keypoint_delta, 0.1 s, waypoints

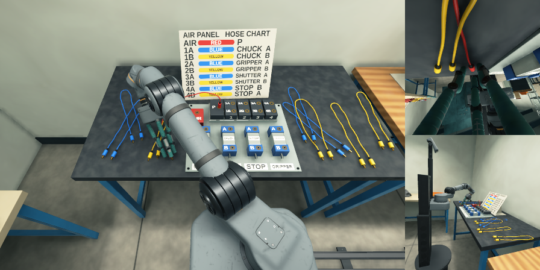R -131 666 384, 32 71 -63, 61 36 71, 31. Base. Head 0 55. Camera 689, 0 82 57, 100 0 0

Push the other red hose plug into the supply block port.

R498504504519511522481489478 B500500500 E498500
